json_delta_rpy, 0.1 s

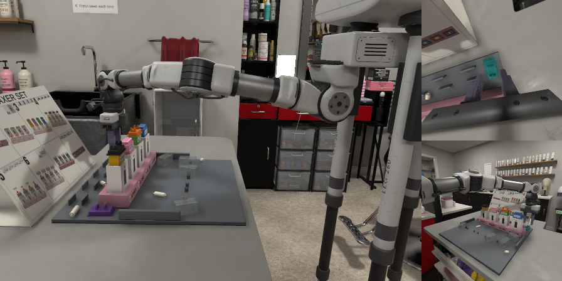R 881 -202 62, -1 0 -100, -11 -99 1, 38. Base. Camera 589 871 379, -3 -96 -26, -100 3 2

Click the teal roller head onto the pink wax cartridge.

{"arm": {"position": {"x": 0.2, "y": 0.1, "z": -11.8}}}
